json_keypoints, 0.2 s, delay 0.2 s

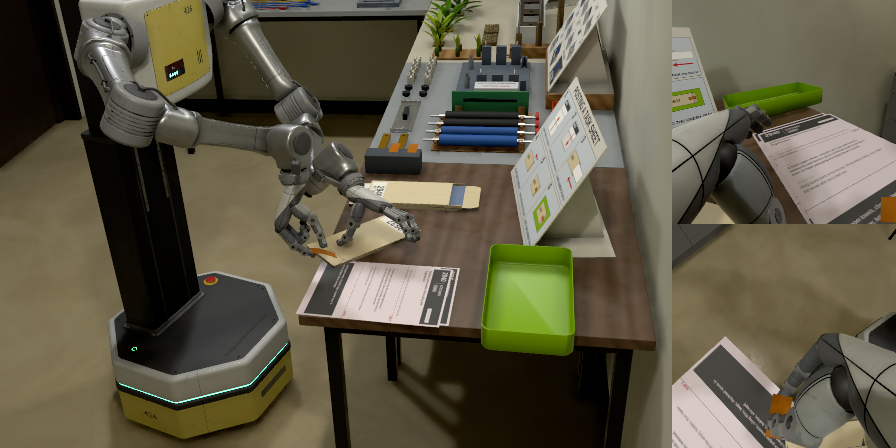R 645 -283 75, 66 5 -75, -66 -44 -61, 6, tips 16 34 134, 17 65 135, 7 47 80, -11 44 71. L 733 -182 37, 21 -53 -82, -98 -7 -21, 104, tips 6 39 115, 25 -142 112, 7 -143 112, -12 -143 109. Base. Camera 1465 -1581 1000, -44 75 -49, 88 47 -7
{"right": {"points": [566.2, -289.3, 165.1, 653.9, -277.5, 83.0, 636.9, -289.0, 67.2], "thumb": [15.9, 34.3, 133.9], "index": [16.9, 65.5, 135.1], "middle": [6.8, 47.3, 80.0], "ring": [-11.0, 43.5, 71.2]}, "left": {"points": [707.5, -118.9, 135.3, 672.7, -186.2, 23.5, 793.4, -178.1, 49.5], "thumb": [5.7, 38.9, 115.1], "index": [25.2, -142.5, 111.7], "middle": [6.8, -142.9, 112.4], "ring": [-11.5, -143.0, 108.5]}, "base": [0.0, 0.0, 0.000]}

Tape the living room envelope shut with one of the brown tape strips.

{"right": {"points": [589.7, -280.2, 186.8, 669.2, -286.3, 96.1, 647.8, -287.4, 81.2], "thumb": [15.8, 34.4, 133.9], "index": [16.9, 66.3, 134.9], "middle": [6.7, 47.4, 79.8], "ring": [-11.0, 43.5, 71.0]}, "left": {"points": [699.4, -131.0, 129.2, 665.4, -198.3, 17.2, 785.9, -190.3, 44.2], "thumb": [5.7, 38.7, 114.7], "index": [25.3, -142.1, 112.1], "middle": [6.8, -143.2, 112.5], "ring": [-11.5, -143.1, 108.5]}}
